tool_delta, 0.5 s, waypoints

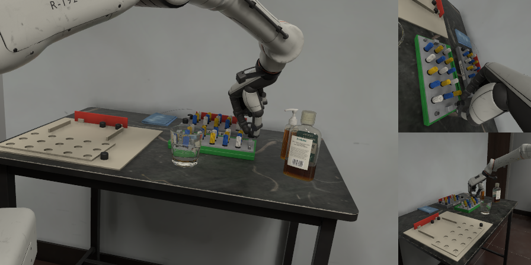R 170 263 1004, 26 95 15, -51 0 86, 4, tips 20 48 176, 22 84 178, 9 62 97, -14 58 87, -30 57 78. Base. Camera 1078, 2 27 96, 100 -9 0

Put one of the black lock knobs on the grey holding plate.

R499502511500500500496t500504499i501497499m500500500r500500499l501499501
